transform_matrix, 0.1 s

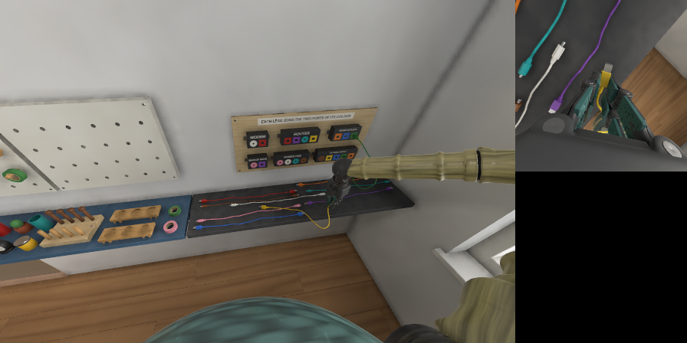R 624 -446 774, 6 -12 -99, -92 -39 -1, 14. Base. Camera 134 -12 1433, 76 -10 -65, -13 -99 0
matrix: 0.383 -0.922 0.061 0.624 -0.913 -0.388 -0.124 -0.446 0.138 -0.008 -0.990 0.774; gripper: 0.014
base: 0.000 0.000 0.000

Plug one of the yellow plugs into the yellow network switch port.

matrix: 0.488 -0.869 0.083 0.625 -0.860 -0.495 -0.124 -0.446 0.149 -0.010 -0.989 0.796; gripper: 0.000
